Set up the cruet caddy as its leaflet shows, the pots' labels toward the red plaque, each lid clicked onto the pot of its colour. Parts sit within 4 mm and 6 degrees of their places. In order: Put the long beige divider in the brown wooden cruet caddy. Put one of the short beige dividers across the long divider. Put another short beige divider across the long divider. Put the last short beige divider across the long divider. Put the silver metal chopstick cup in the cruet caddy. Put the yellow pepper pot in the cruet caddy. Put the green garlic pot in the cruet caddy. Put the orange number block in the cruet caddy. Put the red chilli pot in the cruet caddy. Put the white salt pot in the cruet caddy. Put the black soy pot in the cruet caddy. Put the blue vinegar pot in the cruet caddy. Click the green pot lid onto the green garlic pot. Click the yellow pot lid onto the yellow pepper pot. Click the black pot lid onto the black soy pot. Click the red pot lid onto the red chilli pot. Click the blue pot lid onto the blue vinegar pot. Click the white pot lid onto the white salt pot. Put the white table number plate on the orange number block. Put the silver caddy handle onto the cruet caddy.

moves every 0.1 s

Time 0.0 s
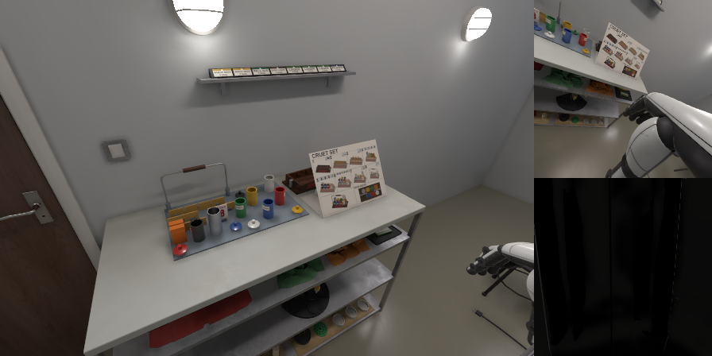C529 R632618327501600500509500600136t521485675i530648677m506649678r482650673l460647646e541535253

hold
R500497500
R500492500e500492500
R499484500e500483500
R499478500e500478500
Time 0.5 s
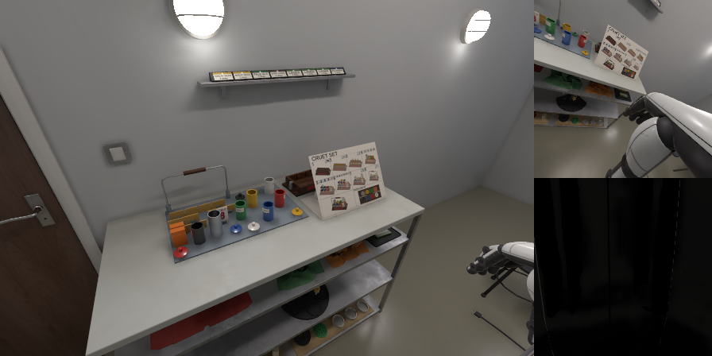C529 R632618327501600500509500600136t521485675i530648677m506649678r482650673l460647646e541536253

R500473500e499478500
R500474500e499479500
R499477500e500480500
R499480500e500480500
R500480500e500480500
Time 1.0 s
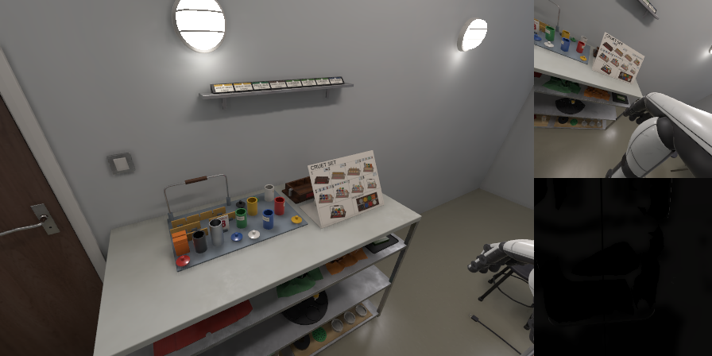C529 R632616327501600500509500600136t521485675i530648677m506649678r482650673l460647646e541536253

R500481499e500480500
R499480499e500480500
R499480500e500480500
R500483500e501480500
R500490500e501483501
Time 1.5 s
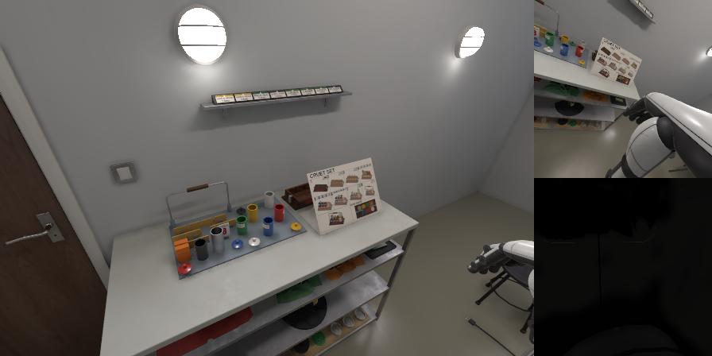C529 R632617327501600500509500600136t521485675i530648677m506649678r482650673l460647646e541536253

hold
hold
hold
hold
hold
B501499501
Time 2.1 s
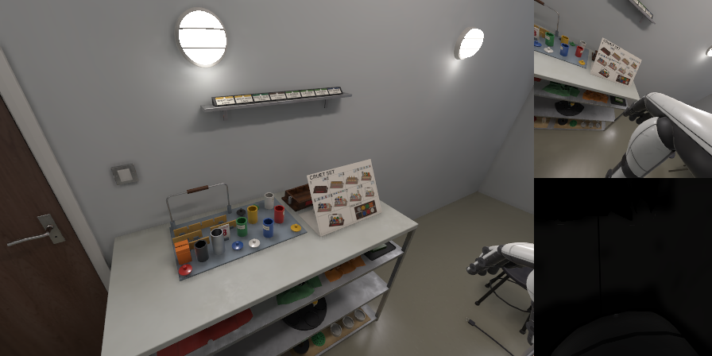C529 R632618327501600500509500600136t521485675i530648677m506649678r482650673l460647646e541535253

B505495505
B512489511
B519483518
B526477524
B532472529
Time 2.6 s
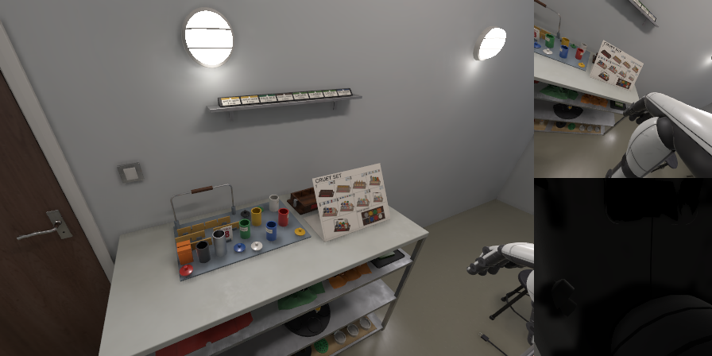C529 R632618327501600500509500600136t521484675i530648677m506649678r482650673l460647646e540535251

B537468534
B541464538
B545461541
B548459544
B552456547
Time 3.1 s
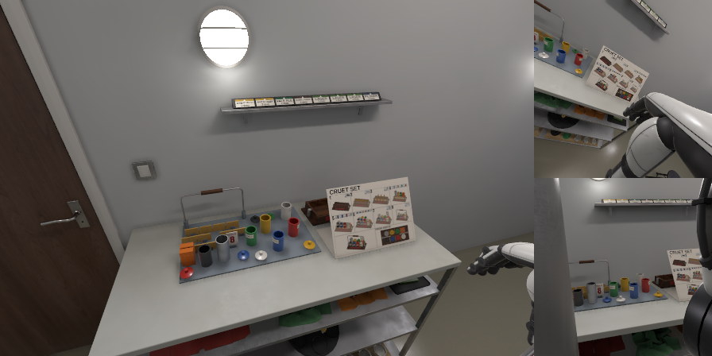C529 R632618327501600500509500600136t521484675i530648677m506649678r482650673l460647646e539535251

B553455549
B554455549
B552457547
B550457546
B548458545
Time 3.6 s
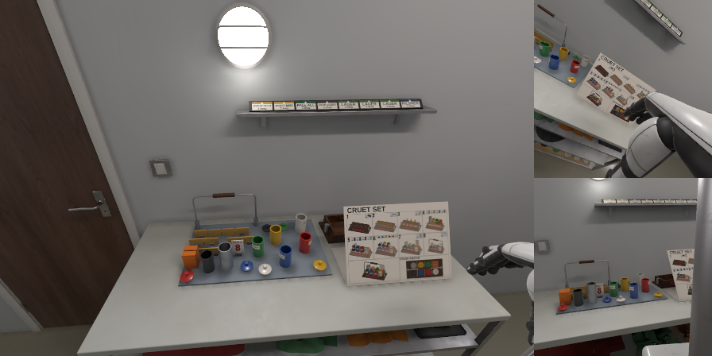C529 R632618327501600500509500600136t521484675i530648677m506649678r482650673l460647646e539535250

B544462541
B540466537
B535470532
B530474528
B523479522
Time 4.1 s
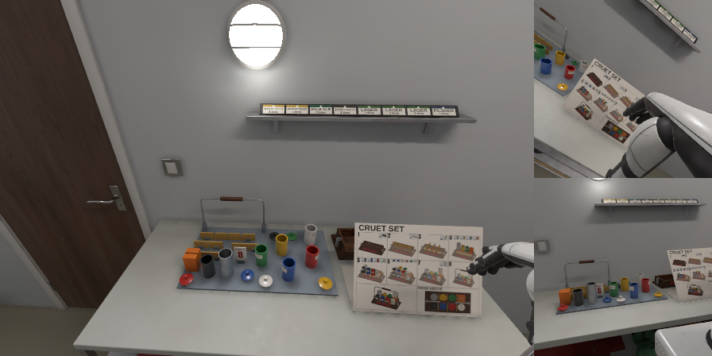C529 R631618327500600499509501600136t521484675i530648677m506649678r482650673l460647646e540535251

B517484516
B510491510
hold
hold
hold
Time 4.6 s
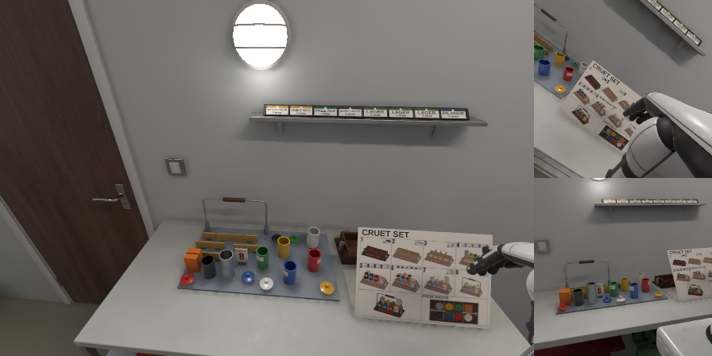C529 R632618327501600500509500600136t521484675i530648677m506649678r482650673l460647646e541535253

hold
hold
hold
Ri501500500m501500500r500485502l500497502
Ri503500500m502500500r501441491l502469509
Ri503500500m503500500r502416458l509424494
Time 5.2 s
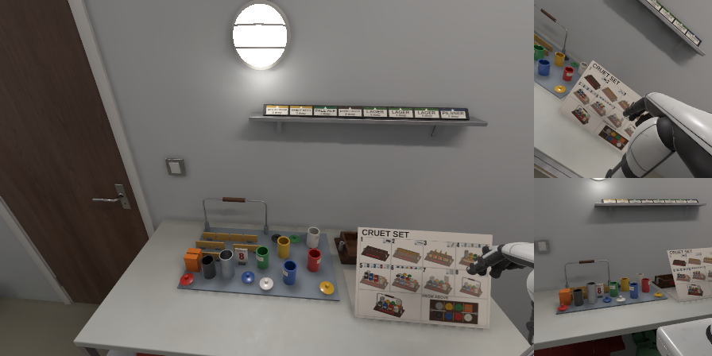C529 R632618327501600500509500600136t521485675i531648677m507649678r482626674l461638650e541535253

Rr503430425l510414454
Rr502469435l506446436
Ri501500500l501486452
Rr501500492l500501479
Ri500498501r501500497l501501493
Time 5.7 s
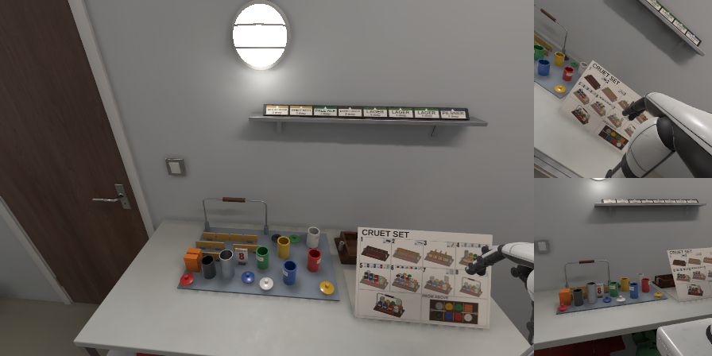C529 R632618327501600500509500600136t521484675i534648677m509649678r486557596l469555590e541535253

R500494502t500506501i500491501m500494500l501501495
R500486506t500511502i500486501m500488500
R500476511t500512501i500488500m500488500
R499470514t500513500i500490499m500488500
R496466518t500510500i500489500m500488500
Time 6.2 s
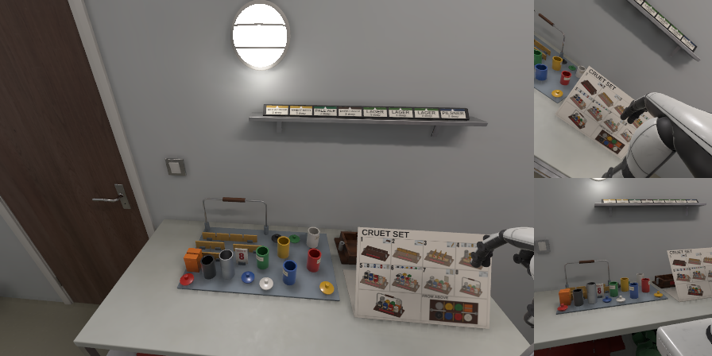C529 R632609331501600500509500600114t522499677i533632678m509635678r486557594l470556585e542535253

R491467522t500511500i500488500m500488500
R485472523t500512500i500487500m500488500
R481480523t500510500i500488500m500488500
R474489524t500510500i500488500m500488500
R468498525t500510500i500488500m500488500
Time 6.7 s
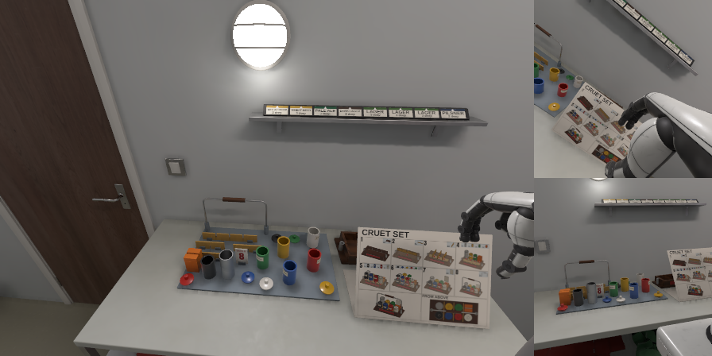C529 R623596344501600499509501600077t521515677i533612678m509615678r486557594l470556585e540535252

R462506526t500510500i500488500m500488500
R458513525t500510500i500488500m500488500
R457517524502500500500t500510500i500488500m500488500
R456518524t500510500i500488500m500488500
R456519524t500511500i500495500m500488500
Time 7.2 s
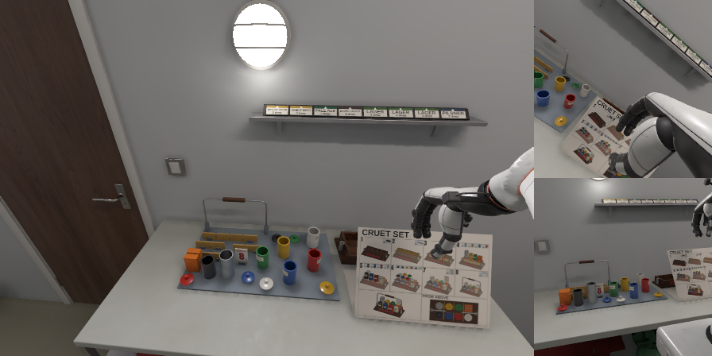C529 R601603358501600500509500600042t521531677i533592678m509596678r486557594l470556585e536536246

R457519524t500511500i500495500m500495500
R457519524t500512500m500495500
R458518523t500504499i500495499m500497499r500500499
R457519523t501515495i499490497m500489496r500500496l501500497
R457519524t500501500i500499500m500499500r499500500l501500500
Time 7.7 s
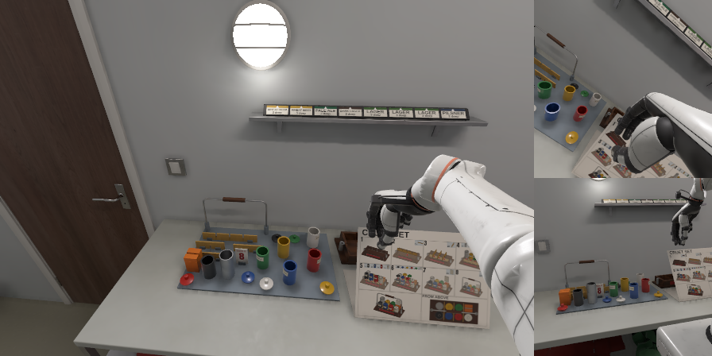C529 R578613371501600500509500600018t522546676i533584677m509585677r486557593l470556584e538536244

R456519524502500501500t500510498i499497499m500497499r499500499l500500499
R456519524t499494502i501505501m500505502r500500502l500500502
R457519524502499500500t500497501i501504501
R458519524
R458519524502500501500
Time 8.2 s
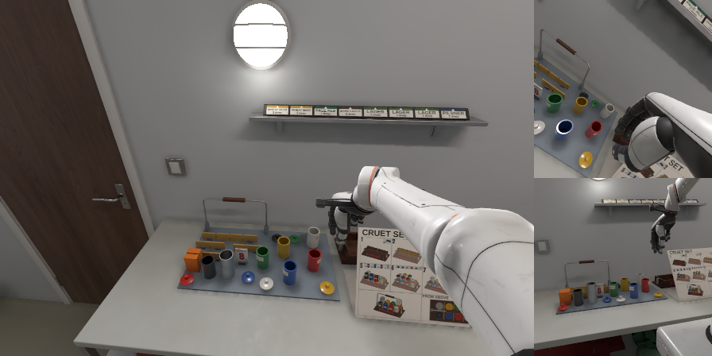C529 R554624385501600501508498600020t522546676i534587678m509587678r486557594l470556585e542535252

R457519524
R457519524502500501500
R457519524
R458519523502500500500
R458519524
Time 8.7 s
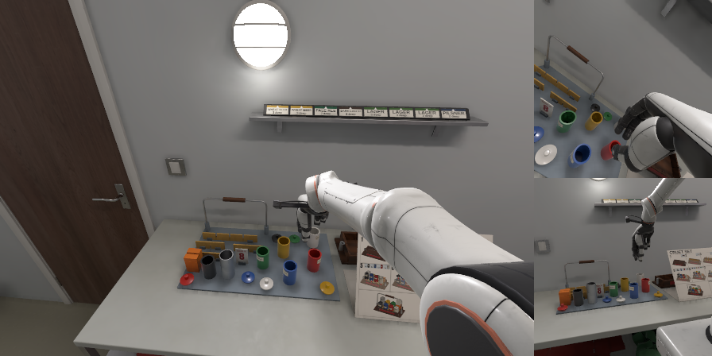C529 R530634398501600503508497600020t522546676i534587678m509587678r486557594l470556585e541536266

R457519524
R459519524
R458519524502500501500
R458519525
R458519524
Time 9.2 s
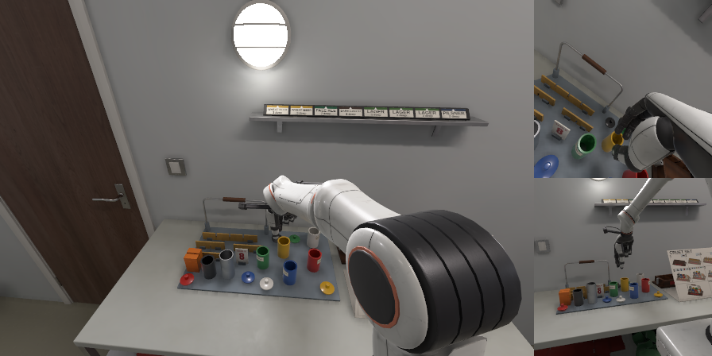C529 R506644412501600504508496600020t522546676i534587678m509587678r486557594l470556585e533542285

R459519524
R459518524502500500500
R460518524
R459518524
R459518524502500501500
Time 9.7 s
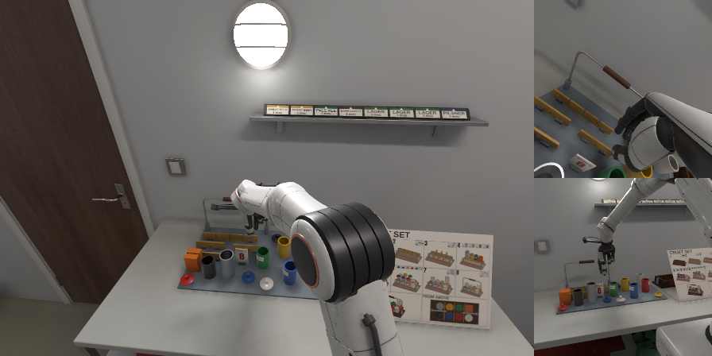C529 R483655426501600504508496600020t522546676i534587678m509587678r486557594l470556585e521553301

R459519524
R461519523
R464519522
R470517519
R478515514503500501500
